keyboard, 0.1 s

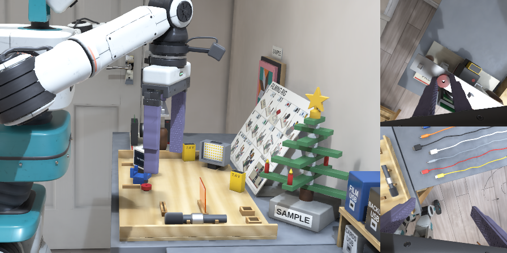R -32 283 932, 0 100 0, -28 0 -96, 128. L -95 366 1951, 0 100 0, 73 0 -69, 27. Base. Camera 535, 1 24 97, 100 -5 0

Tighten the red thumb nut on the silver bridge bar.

L> z16
